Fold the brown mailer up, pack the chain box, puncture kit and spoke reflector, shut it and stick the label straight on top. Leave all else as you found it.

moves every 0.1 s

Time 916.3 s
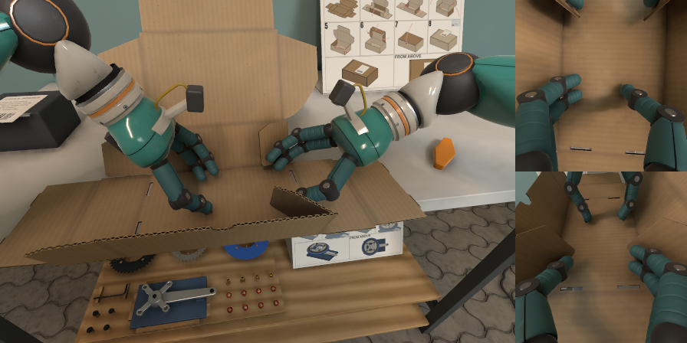C540 R508559318416553488486500599078t500452646i512547647m488547647e602514267 L480560317546588513513508401051t500535645i512466647m488466647e405516252 E492539

R495503500t500483500i500517500m500517500
R495502500t500486499i500513499m500515499
R495502501t500489498m500513498
R495502501t500491498m500511498
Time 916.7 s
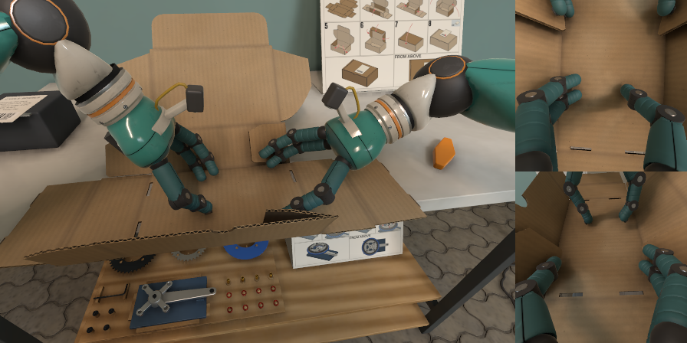C540 R505559317416553488486500599108t500436645i512562647m488561647e601515268 L480560317546588513513508401051t500535645i512466647m488466647e405516252 E492539

R495502500i500501500m500509498
R496502500
R497502500t500498499
R498502501
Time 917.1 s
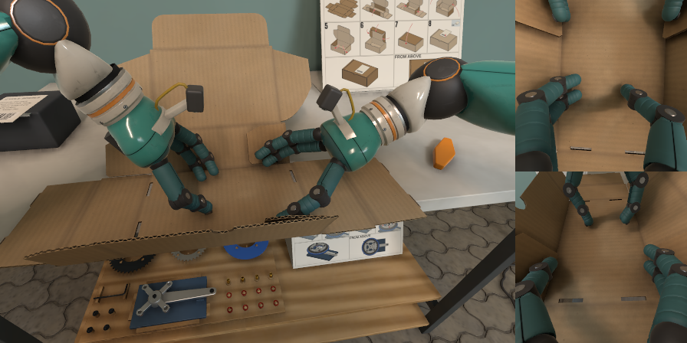C540 R504560317416553488486500599115t500432644i512563647m488566646e601515268 L480560317546588513513508401051t500535645i512466647m488466647e405516252 E492539

Rt500500499m500502500 Lt500498501
R499502502t500504501i500498500m500498501
Rt500509503i500496501m500494502
Rt500512503i500493501m500491502
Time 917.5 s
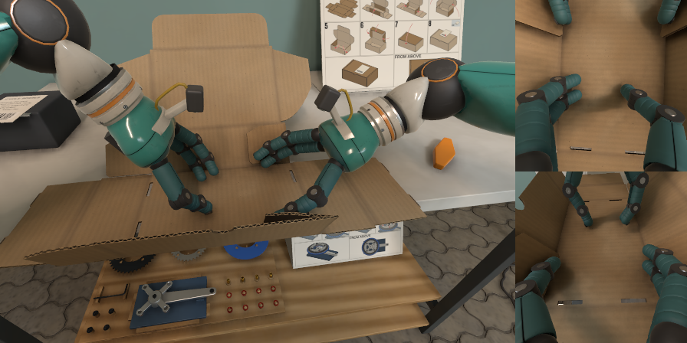C540 R503560317416553488486500599106t500439646i512560647m488562647e600515268 L480560317546588513513508401051t500535645i512466647m488466647e405516252 E492539

Rt500510502i500493501m500492501
Ri500496501
Rt500501500i500499500
R504501502t500506500i500494500m500495500
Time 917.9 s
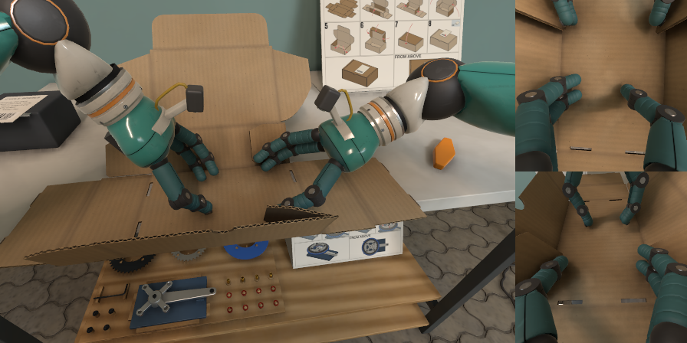C540 R504560317416553488486500599092t500446647i512555648m488556648e600515268 L480560317546588513513508401051t500535645i512466647m488466647e405516252 E492539

R512499502t500517499i500485500m500486500
R521497503t500526497i500478499m500479499
R528496504t500524495i500480498m500480498
R532497504t500520495i500482497m500482497
